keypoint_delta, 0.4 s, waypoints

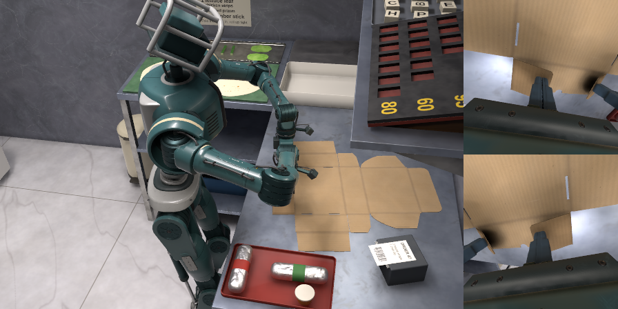R 113 1199 1274, 1 98 21, -6 21 -98, 0. L 122 1198 1416, -1 98 -21, -6 -21 -98, 0. Base. Camera 2128, -4 62 78, 100 6 0

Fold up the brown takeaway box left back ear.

R570466500500503496500503487 L562463499501502506502502516 B500500499
